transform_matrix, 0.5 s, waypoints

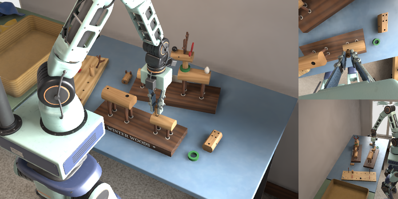R 339 -161 159, 0 0 -100, 1 -100 0, 16. Base. Camera -602 -708 1208, 63 38 -68, 51 -86 -2
matrix: 1.000 0.012 -0.004 0.339 0.012 -1.000 -0.002 -0.161 -0.004 0.002 -1.000 0.159; gripper: 0.016
base: 0.000 0.000 0.000

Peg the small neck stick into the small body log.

matrix: 1.000 0.013 -0.003 0.340 0.013 -1.000 -0.003 -0.160 -0.003 0.003 -1.000 0.151; gripper: 0.000
